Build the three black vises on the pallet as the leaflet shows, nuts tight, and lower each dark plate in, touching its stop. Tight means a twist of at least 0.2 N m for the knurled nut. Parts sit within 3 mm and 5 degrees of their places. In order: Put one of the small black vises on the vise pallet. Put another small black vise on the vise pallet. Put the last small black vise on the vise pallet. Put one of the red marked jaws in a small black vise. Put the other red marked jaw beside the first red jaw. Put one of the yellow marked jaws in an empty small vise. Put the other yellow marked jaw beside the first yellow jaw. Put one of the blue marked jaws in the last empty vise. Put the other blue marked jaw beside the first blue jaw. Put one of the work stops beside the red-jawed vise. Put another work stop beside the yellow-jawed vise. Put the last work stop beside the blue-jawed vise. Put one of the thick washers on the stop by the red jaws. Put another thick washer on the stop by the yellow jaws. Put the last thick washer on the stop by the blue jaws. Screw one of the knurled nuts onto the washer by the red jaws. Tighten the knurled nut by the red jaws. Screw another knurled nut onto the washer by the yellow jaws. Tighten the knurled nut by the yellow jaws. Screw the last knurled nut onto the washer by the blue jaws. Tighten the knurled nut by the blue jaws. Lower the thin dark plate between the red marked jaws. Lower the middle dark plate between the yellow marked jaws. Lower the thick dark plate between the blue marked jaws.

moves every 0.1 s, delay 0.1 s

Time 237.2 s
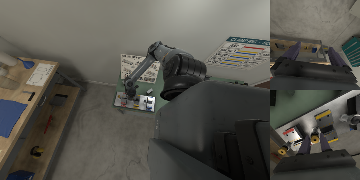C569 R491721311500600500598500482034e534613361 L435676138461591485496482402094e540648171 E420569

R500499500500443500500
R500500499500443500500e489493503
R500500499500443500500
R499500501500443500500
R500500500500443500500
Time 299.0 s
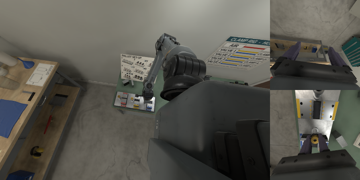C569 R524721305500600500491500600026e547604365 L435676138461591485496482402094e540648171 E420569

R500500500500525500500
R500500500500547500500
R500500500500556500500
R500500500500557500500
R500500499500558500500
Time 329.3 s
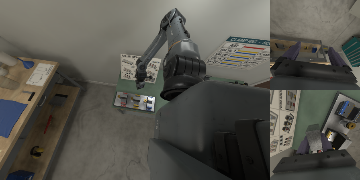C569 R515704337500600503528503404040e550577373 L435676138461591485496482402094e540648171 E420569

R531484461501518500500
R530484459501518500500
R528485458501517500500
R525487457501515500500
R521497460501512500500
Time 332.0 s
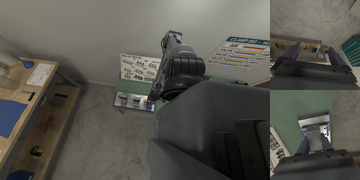C569 R538715302501600501484501401040e555599367 L435676138461591485496482402094e540648171 E420569

R500498502
hold
hold
R499498501
R498498501
R497499501
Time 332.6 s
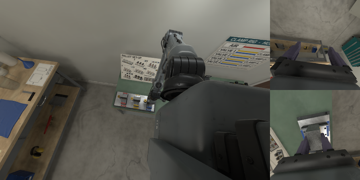C569 R538715303500600500484500401040e555599367 L435676138461591485496482402094e540648171 E420569

R496499501
R495499502
R495499502
hold
hold
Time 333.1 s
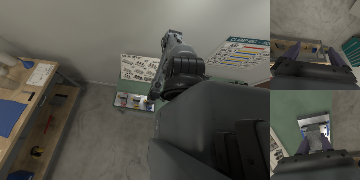C569 R537715303501600500484500401040e554599367 L435676138461591485496482402094e540648171 E420569

hold
R499495500500500500500
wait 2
R499496501
R499500501500500500514
R499500501500500500508
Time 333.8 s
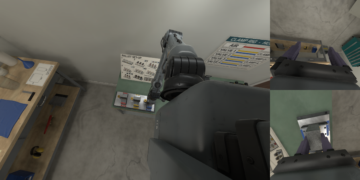C569 R537715303501600500484500401040e554599367 L435676138461591485496482402094e540648171 E420569

hold
hold
hold
R501500500500500500500
hold
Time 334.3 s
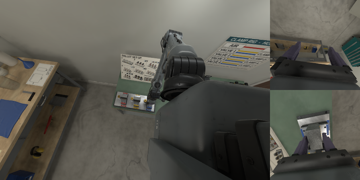C569 R537715303501600500484500401048e554599367 L435676138461591485496482402094e540648171 E420569

R500496501
R498490501500501501540
R498479501500501501540
R500468500500500500540
R500463501500500500540
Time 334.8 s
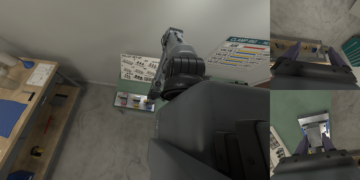C569 R536708303500600500483500401048e554592369 L435676138461591485496482402094e540648171 E420569

R500462500500500500540
R500468499500500500533
R500477500
R500488500
R500496500
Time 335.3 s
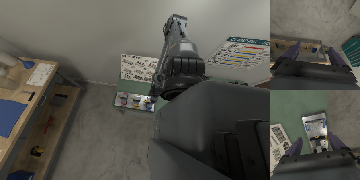C569 R536692303500600500483500401092e553581372 L435676138461591485496482402094e540648171 E420569

hold
hold
hold
hold
hold
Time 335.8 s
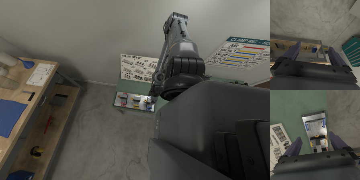C569 R536691303500600500483500401094e553581372 L435676138461591485496482402094e540648171 E420569

hold
hold
hold
hold
hold
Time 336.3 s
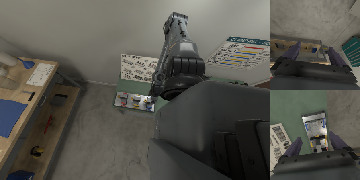C569 R536691303500600500483500401094e553581372 L435676138461591485496482402094e540648171 E420569

done
